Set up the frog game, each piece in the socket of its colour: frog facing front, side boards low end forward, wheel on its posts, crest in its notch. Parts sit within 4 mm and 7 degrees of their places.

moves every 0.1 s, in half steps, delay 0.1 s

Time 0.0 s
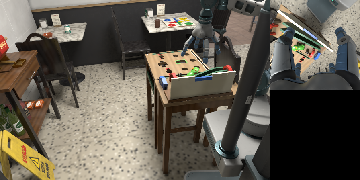C536 R579615488500600500400500500160t500407658i593500658m500593658r407500658e632558444

hold
R500494500
R500480500e500482500
R500464500e500464500
R500452500e500454500
R500456500e501456502
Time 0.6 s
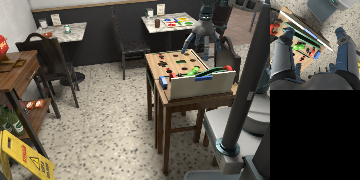C536 R579610488500600500400500500160t500407658i593500658m500593658r407500658e632555444

R500470500e501468502
Re500486500
hold
hold
hold
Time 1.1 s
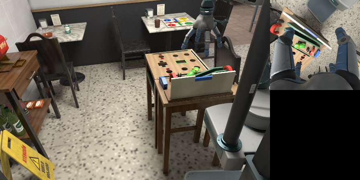C536 R579605488500600500400500500160t500407658i593500658m500593658r407500658e632548444

hold
B500500502
B500500506
B500500513
B501500520
B501500526
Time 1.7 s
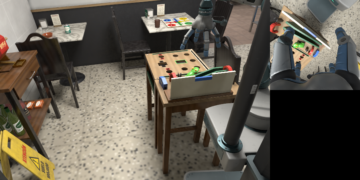C536 R576605487500600500400500497160t500407658i593500658m500593658r407500658e631548444

B501500531
R499498498 B501500536
B501500541
B501500546
B501500551
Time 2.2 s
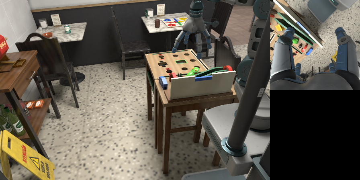C536 R563604481500600500401500484160t500407658i593500658m500593658r407500658e624548446

B501500555
R499500498 B502500560
B502500564
B502500568
B502500571
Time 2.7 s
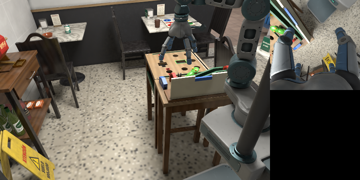C536 R544605466500600500407500462160t500407658i593500658m500593658r407500658e611548446

B502500575
B502500578
B502500580
B502500582
B502500584
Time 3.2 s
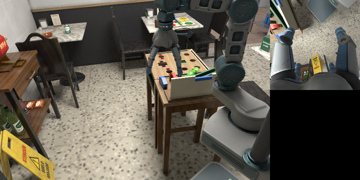C536 R524604441500600500422500437160t500407658i593500658m500593658r407500658e595548441

B502500585
R499500498 B502500585
B502500586
B502500586
B502500585
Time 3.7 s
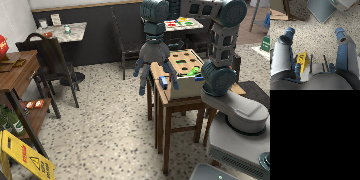C536 R512605408500600500446500416160t500407658i593500658m500593658r407500658e579548431

B503500584
B503500583
B502500581
B502500579
R501498502 B502500576
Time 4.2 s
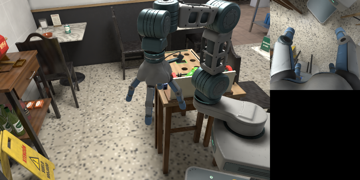C536 R510605375500600500475500403160t500407658i593500658m500593658r407500658e567548417

B502500573
B502500570
B502500566
B502500562
B501500557
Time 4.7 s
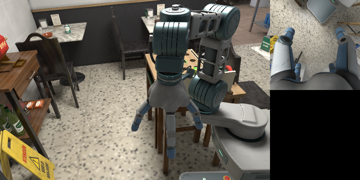C536 R517604347500600500501500400160t500407658i593500658m500593658r407500658e561548402

B501500553
B501500548
B502500542
R498500501 B501500537
B501500532
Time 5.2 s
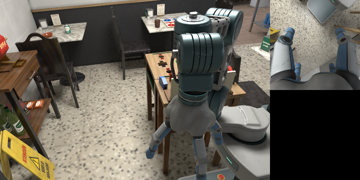C536 R527604329500600500520500402160t500407658i593500658m500593658r407500658e559548391

B501500527
B501500520
B500500514
R499500503 B500500509
hold
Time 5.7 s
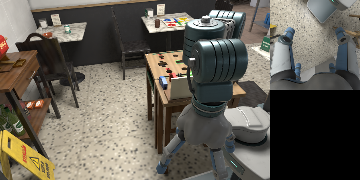C536 R532604322500600500528500404160t500407658i593500658m500593658r407500658e559548385

B503500498
B507500493
B511500489
B515500485
B520500482
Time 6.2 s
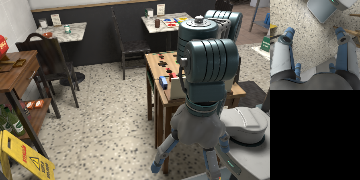C536 R527604322500600500526500404160t500407658i593500658m500593658r407500658e557548385

B524500478
B528499474
B533499470
B537499468
B540499466
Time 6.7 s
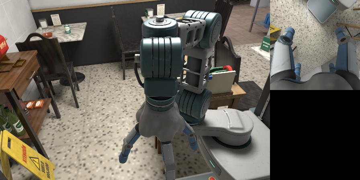C536 R506604328500600500517500401160t500407658i593500658m500593658r407500658e543548387

B543499461
R499500503 B547498458
B551498454
B554498452
B557497450
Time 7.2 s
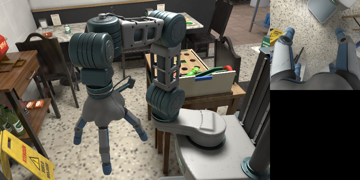C536 R472604341500600500501500400160t500407658i593500658m500593658r407500658e519548393

B560497446
B562497445
B564497444
B567496441
B569496439
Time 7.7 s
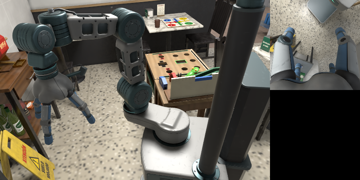C536 R432604366500600500480500402160t500407658i593500658m500593658r407500658e489548407

B570496438
B571496437
R501500502 B573495436
B574495435
R499500503 B574495435
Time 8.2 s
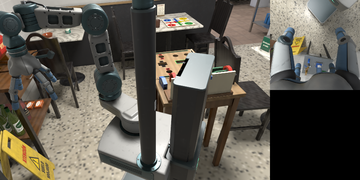C536 R392604405500600500457500410160t500407658i593500658m500593658r407500658e458548431

B574495436
B574495435
B574495435
B574495435
B574495437
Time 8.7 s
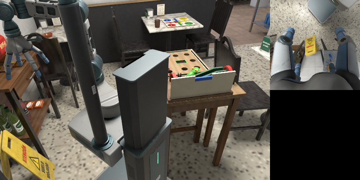C536 R363604455500600500435500424160t500407658i593500658m500593658r407500658e433548463

B572495438
B571495438
B569495440
B568496442
B566496444
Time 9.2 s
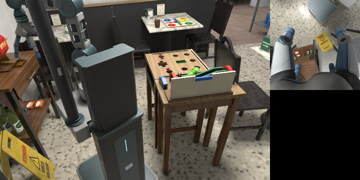C536 R347605509500600500419500442160t500407658i593500658m500593658r407500658e417548500

B563496445
B561496447
B558497451
B555497454
B552497457
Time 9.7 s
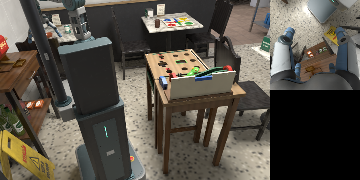C536 R345605557500600500408500460160t500407658i593500658m500593658r407500658e411548534

B550497460
B546498464
B542498467
R501498497 B538499470
B535499473
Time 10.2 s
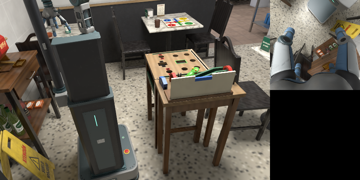C536 R350605593500600500403500476160t500407658i593500658m500593658r407500658e412548560

B531499477
B526499480
B522500485
R498498497 B518500488
B514500490
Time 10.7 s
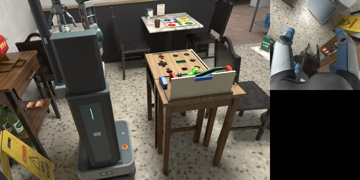C536 R355604613500600500401500485160t500407658i593500658m500593658r407500658e414548576

B510500492
B505500495
B501500495
B500500490
B500500480
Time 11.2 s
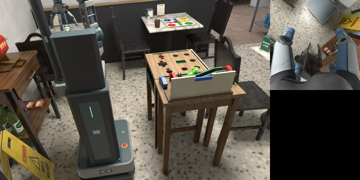C536 R356604617500600500401500486160t500407658i593500658m500593658r407500658e414548581

B500500469
R503500501 B500500460
R503500501 B500500453
B500500446
B500500439
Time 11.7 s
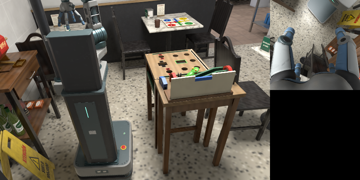C536 R370604625500600500400500500160t500407658i593500658m500593658r407500658e421548580

B500500433
B499500429
B499500425
R502500499 B500500421
B500500419
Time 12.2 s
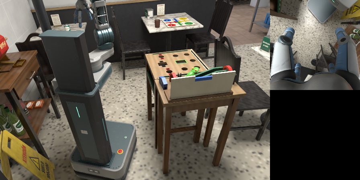C536 R398604632500600500404500526160t500407658i593500658m500593658r407500658e435548576

B500500420
B500500421
B500500423
B499500426
B499500431
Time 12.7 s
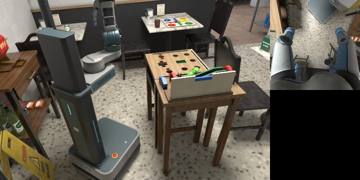C536 R431605632500600500416500554160t500407658i593500658m500593658r407500658e450548567

B500499436
B500499443
B500499451
R497498499 B499499460
B499499468
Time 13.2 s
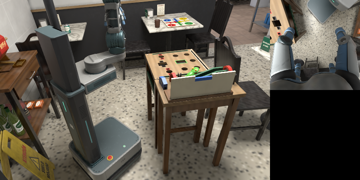C536 R454605625500600500430500571160t500407658i593500658m500593658r407500658e459548557

B500499477
B500499487
R498500501 B501499495
B504499491
B510499478
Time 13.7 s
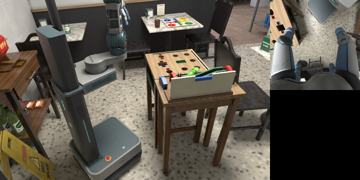C536 R460604622500600500434500575160t500407658i593500658m500593658r407500658e462548553

R506500501 B516499464
B521499455
R503502501 B525498448
B529498440
B531498435
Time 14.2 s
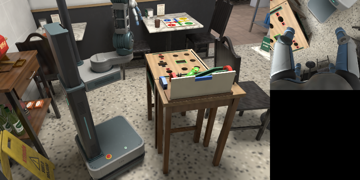C536 R486604618500600500449500586160t500407658i593500658m500593658r407500658e473548551

B532498432
B532498431
R501500497 B531498433
B528498437
B525498445
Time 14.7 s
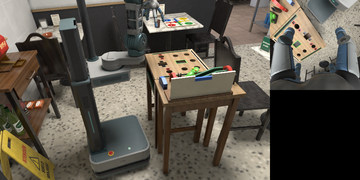C536 R524605604500600500474500597160t500407658i593500658m500593658r407500658e493548543

R497498499 B521499455
B516499467
R497498502 B510499478
B504499490
R497498502
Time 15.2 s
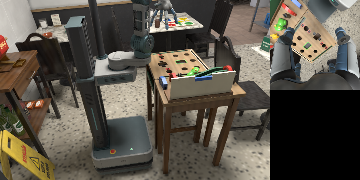C536 R542605593500600500488500599160t500407658i593500658m500593658r407500658e503548535

hold
hold
hold
R504506485501504502500t500509500i491500500m500491500r509500500e514506481 B500500500
R505514471503508501500t500512500i488500500m500488500r512500500e521508462
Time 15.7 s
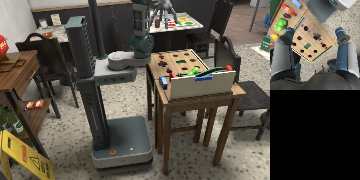C536 R541605594500600500488500599160t500407658i593500658m500593658r407500658e504548536

R506522455504512502500t500511500i489500500m500489500r511500500e508516454
R506530443507518503500t500511499i490500499m500490499r510500499e487516448
R506536436508520504500t500511500i489500500m500489500r511500500
R510542421508524504500t500511500i489500500m500489500r511500500
R514548405509528503500t500512500i489500500m500489500r511500500e441516443
